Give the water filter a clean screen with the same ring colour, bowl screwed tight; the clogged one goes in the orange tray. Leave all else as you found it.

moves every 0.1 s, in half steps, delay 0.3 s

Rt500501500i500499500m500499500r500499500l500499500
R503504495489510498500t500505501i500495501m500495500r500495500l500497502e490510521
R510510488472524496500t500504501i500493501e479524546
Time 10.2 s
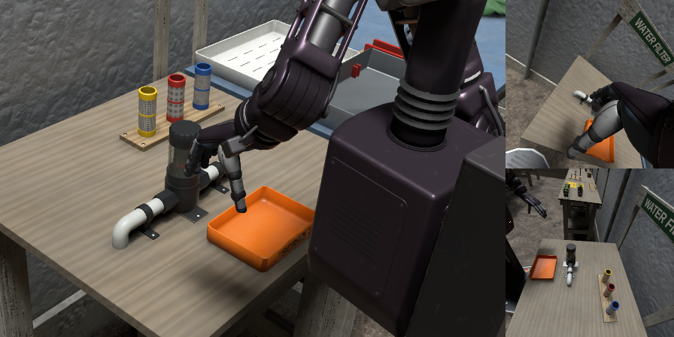C533 R504631435500600500433500574081t513490603i518589604m503590605r489590602l476588586e550547463

R518512478449544491500t500508501i500493501m500495500r500495500
R524510470429560487500i500495500m500495500r500495500l500498501
R528502467418572483500m500495500r500495500l500497502
R526492468416576480500t500505501i500497500m500498500l500496502
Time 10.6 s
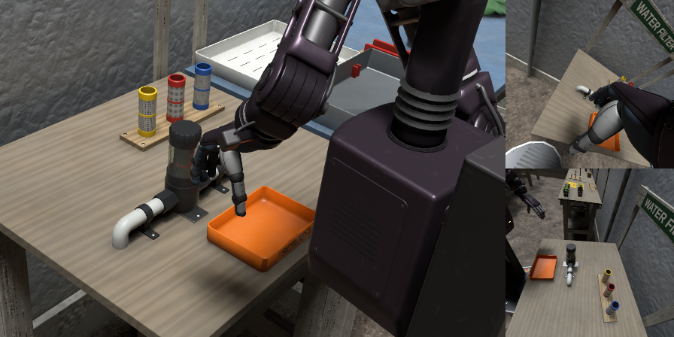C533 R506633432502598481446516582076t513494604i518582605m503585605r490585602l476585587e547550470

R518480471415578476500t500515501i500492501m500496500
R511472475416578474500t500499500i500501500m500499500e532546589
R505466485419578469500t500496499
R498462492420578464500
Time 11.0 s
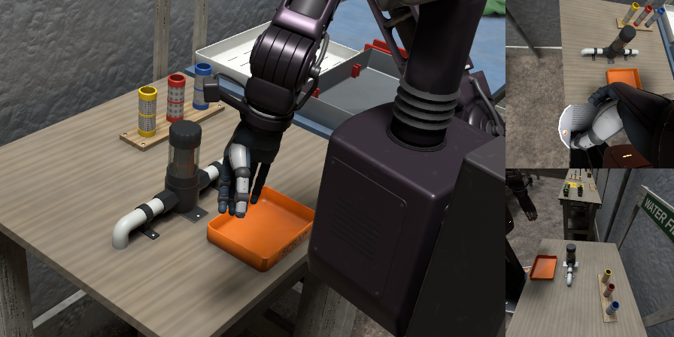C533 R511630424490572431495568573064t513503605i518577606m503581605r490580602l476581589e549559489

R491460504422578462500
R485460516425576457500
R481462527426576453500
R475466534426574451500
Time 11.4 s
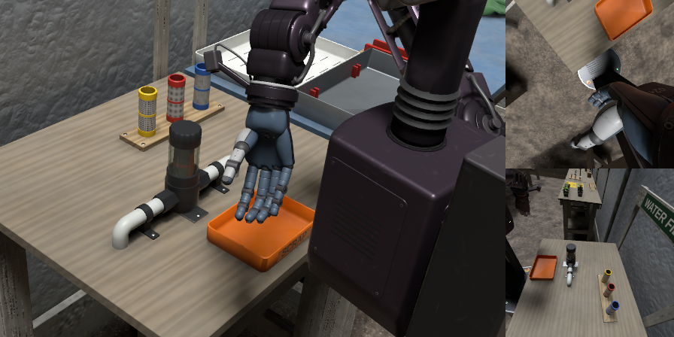C533 R510622422458534416542590515068t513499605i518580605m503580605r490580602l476581590e557569505

R471474543427574447500
R469482552428572444500
R466492561432570441500
R466500567431568438500
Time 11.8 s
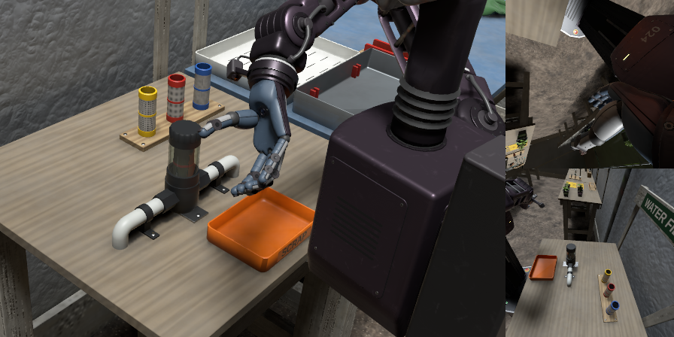C533 R504614429425515436559560445068t512499604i518580605m503580605r490580602l476581590e567582517

R466510569430566436500
R467518571432566435500
R467528573432564435500
R469534574432564433500
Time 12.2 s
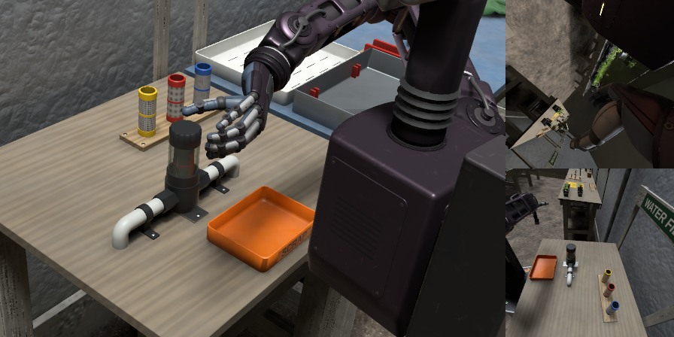C533 R496614444410529467534499406068t513499604i518580605m503580605r490580602l476581590e576591523

R471542574433564431500
R473548574433564431500
R475552571435566430500
R474550569438568432500
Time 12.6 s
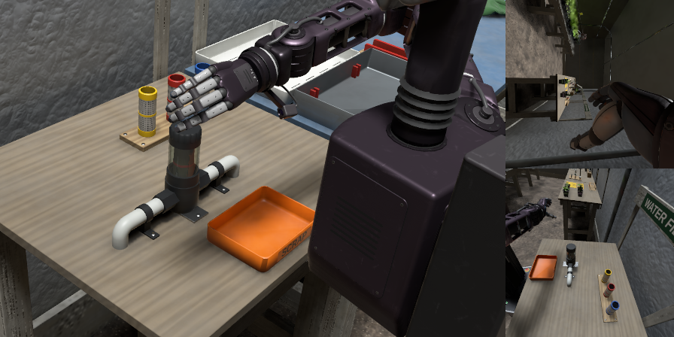C533 R490622460422560485478451416068t513499604i518580605m503580605r490580602l476581590e582594524

R476536565440572431500e484450483
R477516562442574431500
R480500558451570437500
R484494547462564449500
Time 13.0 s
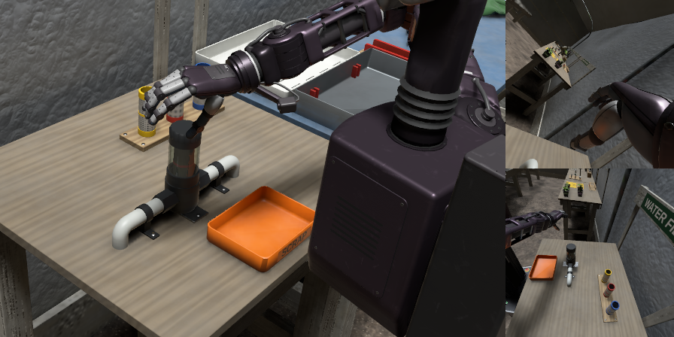C533 R486633475452586482422448466068t513499604i518580605m503580605r490580602l476581590e581589522

R484494540472560455500e458404430
R486496546473570453500e460442451
R485496553474584448500e464490485
R492500555474596446500e455504492
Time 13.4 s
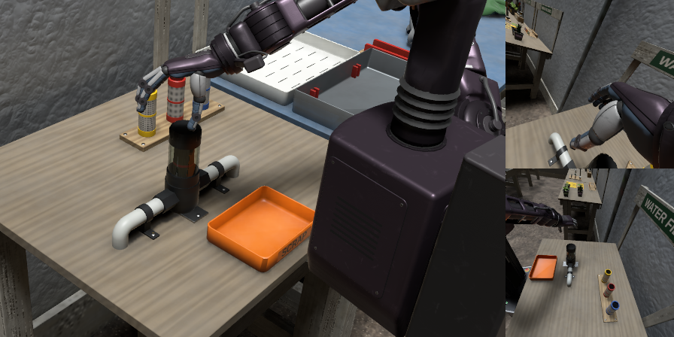C533 R483633485477593471404482519068t513499604i518580605m503580605r490580602l476581590e574568510

R496500554481602451500e444498480
R501498543488606457500e438484462
R507498533494610464500e437490465
R520498524495614468500e443492464
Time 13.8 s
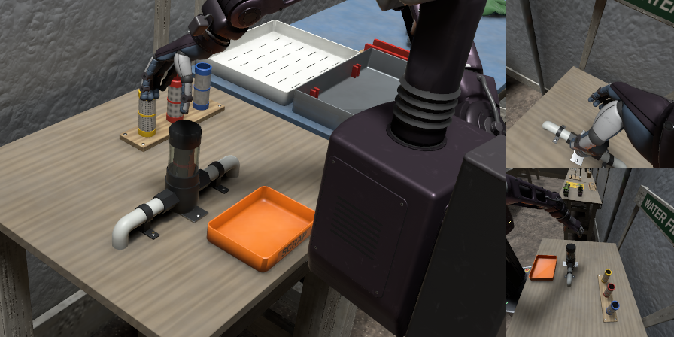C533 R482633497490593466435520573068t513499604i518580605m503580605r490580602l476581590e565566506

R530500514494614473500e451492464
R534500505493600479500e462490467
R532498495492578483500e476488475
R523500493492548490500e488492484
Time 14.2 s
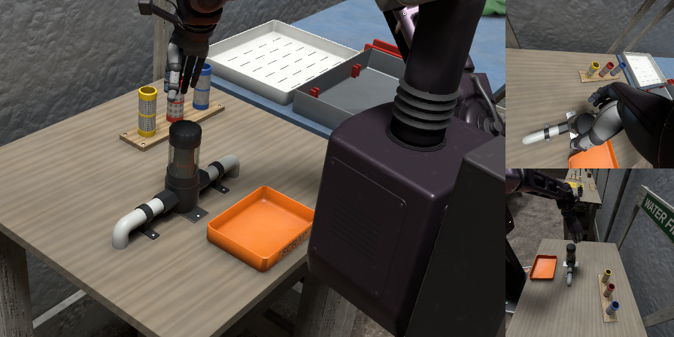C533 R485633503486594469511532594068t513499604i518580605m503580605r490580602l476581590e554564499

R511500495495522495500
R503500497500506498500
hold
R500500498
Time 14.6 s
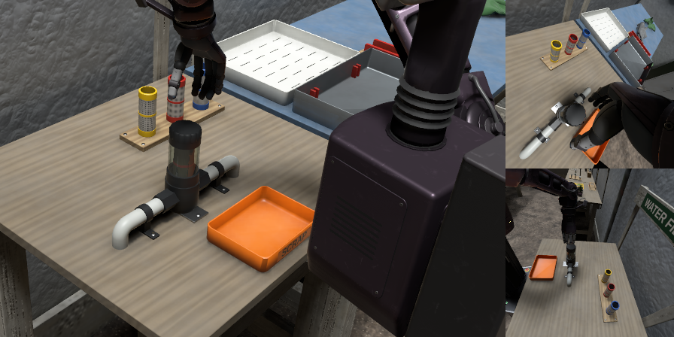C533 R490633502482594470548535581068t513499604i518580605m503580605r490580602l476581590e551562495

R500502498
R500510498
R500520500
R500536502
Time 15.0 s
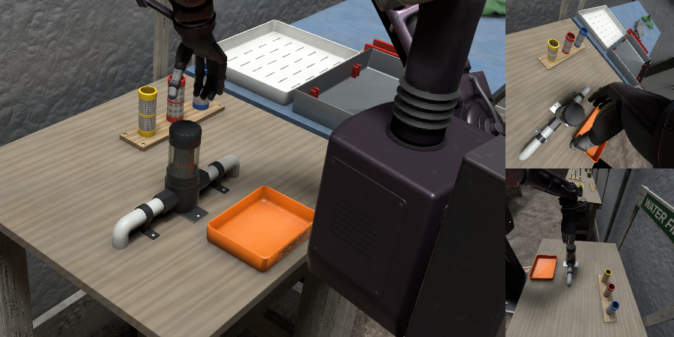C533 R490633503482594471548534581068t513499604i518580605m503580605r490580602l476581590e551562495

R500550502
R502558502
R502560500e488530519
R500554498e491534523
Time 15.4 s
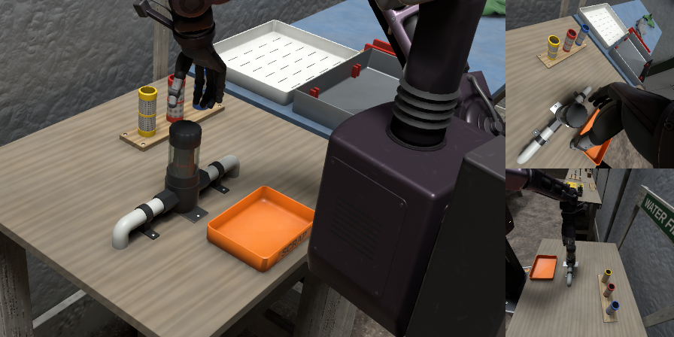C533 R490640503482594471548534581068t513499604i518580605m503580605r490580602l476581590e549565497

R500544498
R500530498
R502518498
hold
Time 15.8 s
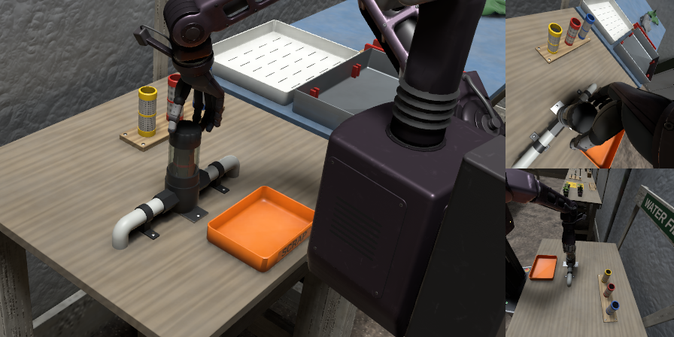C533 R490651503483594471548534581068t513499604i518580605m503580605r490580602l476581590e547571501

hold
R500498498
hold
hold
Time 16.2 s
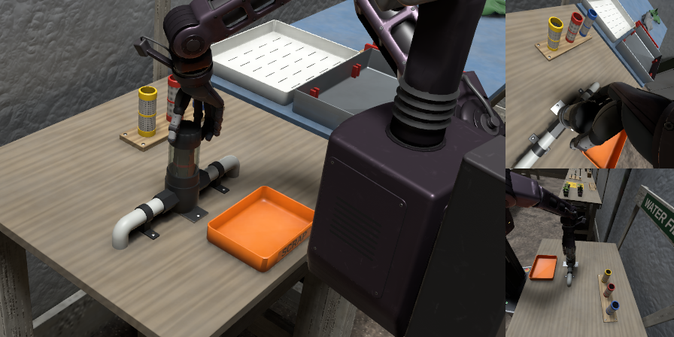C533 R490653504482594471548534581068t513499604i518580605m503580605r490580602l476581590e546572501

hold
hold
R499498496
R499498494
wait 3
Rt500507500i500493500m500493500r500493500l501494502
Rt500512500i500488500m500488500r500488500l501489502
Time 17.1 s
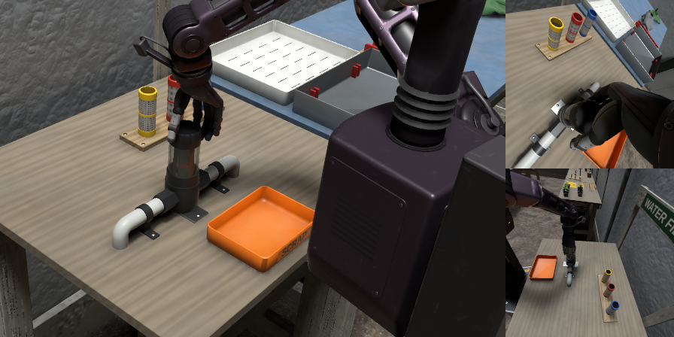C533 R490653503482594471548534581068t513499604i518580605m503580605r490580602l476581590e546572501

Rt500512500i500488500m500488500r500488500l500489502
Rt500511500i500501500m500498500r500489500
Rt500508500i500496500m500499499r500499500l500499500
Rt501523497i499488500m500494499r500501500l500501500
Rt503536491i499477498m500488498
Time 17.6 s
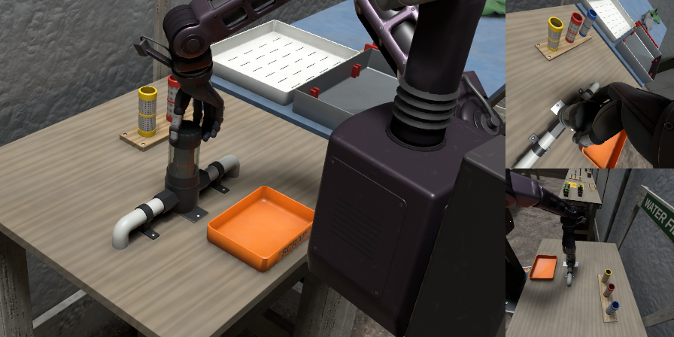C533 R490653503482594471548534581054t513507605i518573605m503572606r490567602l477569592e546572501

Rt503537490i499476497m500486498
R502500498500496500500t504538488i499474496m501484497r500498500l500498500
R500500500498480500500l500497500
R500498500498462500500e520516526
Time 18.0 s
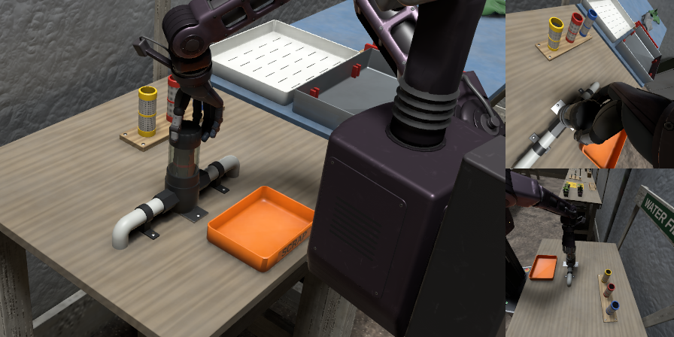C533 R490653503483594471548534581051t512510605i518574605m503573605r490568602l477570592e546572501

R498498500498440502500t501537488i500473496
R494498501498420502500
R492498502498396502500t495537488
R492498500498380500500e538518534
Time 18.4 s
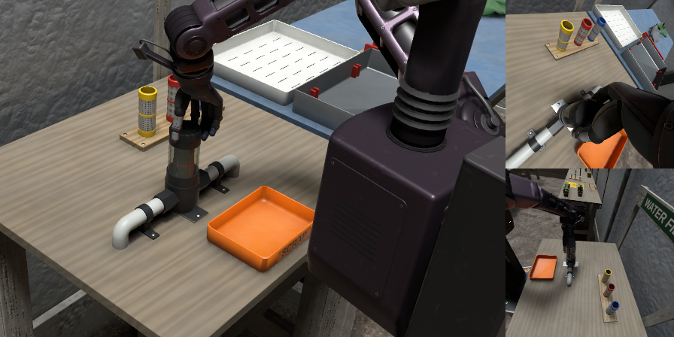C533 R491653503491594468529533590050t519511605i516574605m501572605r490566602l477567592e548574504

R491498498496374501500t496537488e538522534
R493498495496372501500e536530535
R494498493496374501500
R494498493498374500500
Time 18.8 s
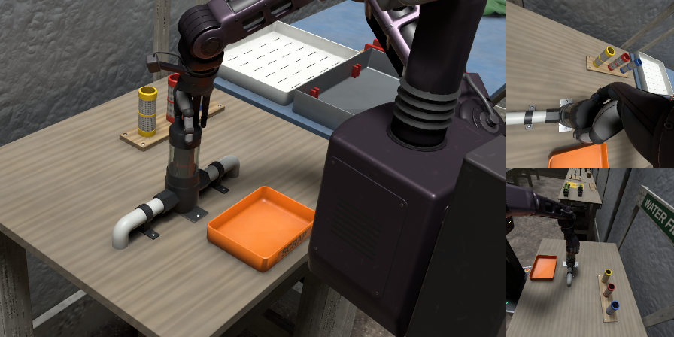C533 R490653503516594471458534584051t512510605i517574605m503573605r490566602l477567592e555577510

R494498493498374498500e516548527
R496498493498374498500e505548521
R496498493498374498500t504538488i499475496e498548517
R498498490499374496500e486546511
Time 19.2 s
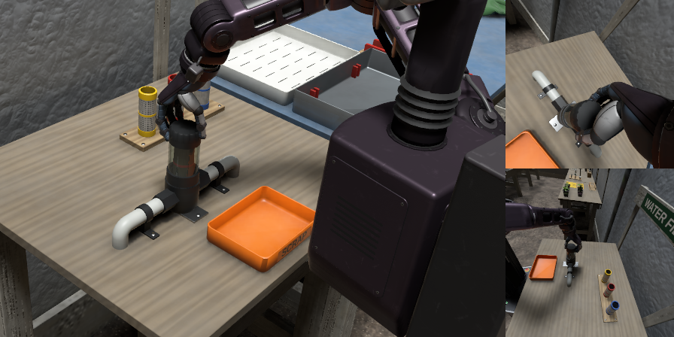C533 R491653503533594494408533521051t510510604i518573605m503573605r490566602l477567592e560585517

R500498490501374496500e476538503
R500498490501372496500e468522495
R502498491499374496500t505538488e461492482
R502498491502374498500e457468473
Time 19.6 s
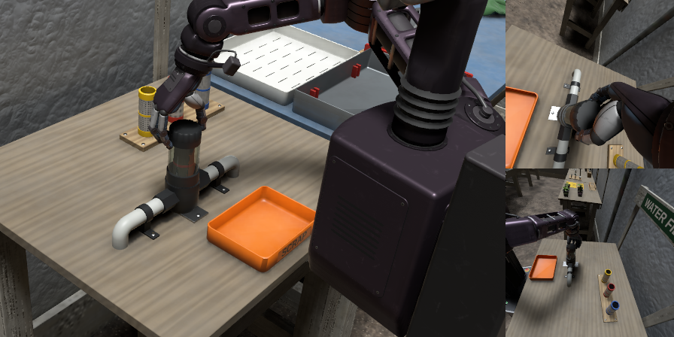C533 R491653503526594521425534442051t510510604i518573605m503573605r490566602l477567592e559594519

R504498491502374498500e455456465
R505498493503372497500e454458461
R505498495503372497500e461462462
R505498495504384499500e466472469
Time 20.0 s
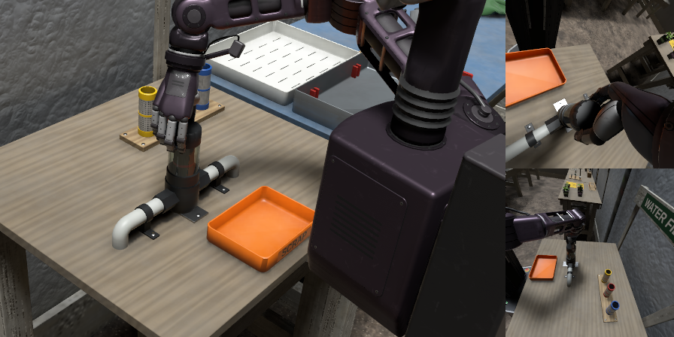C533 R490653503500594533497533406051t512509604i518573605m503572605r490566602l477567592e552591515

R503498495504428499500
R503498495504472499500
hold
hold
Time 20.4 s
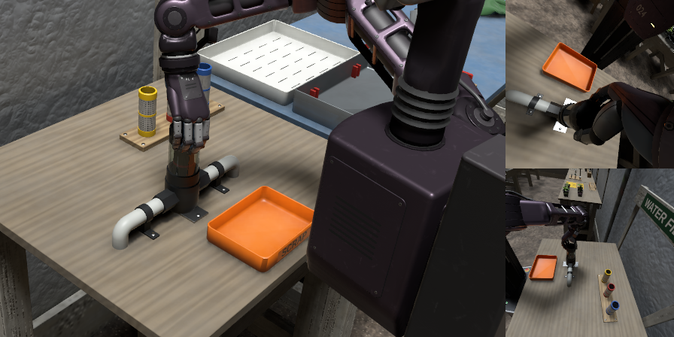C533 R490653503477594525561534428051t513509604i518573605m503572605r490566602l477567592e546586510

Rt501529494i499483498m501490499
Rt500509499i500495500m500497500
Rt500499500i500501500m500501500r500501500l500501500
R501498496502508500500t500497500i500503500m500503500r500504500l500504500
R499498496502550500500t500495500i500506500m500506500r500507500l500506500e506490499
R497498495502596500500t500490499i500510500m500510500r500511500l500509499
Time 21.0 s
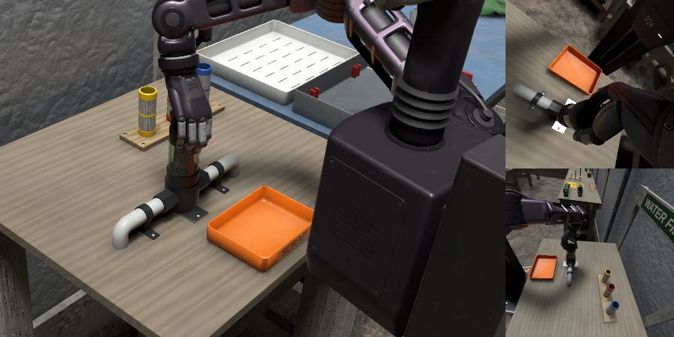C533 R490653503477594524563534430052t513508604i518573605m503572605r490566602l477567592e546586509

R495498495502622500500i500505500m500505500
R495500497500628500500t500496500i500499500m501500500e531500518
R496500499500630500500t500501500i500495500m500497500l500503499e538508524
R496498499500630500500t500503501e540506524
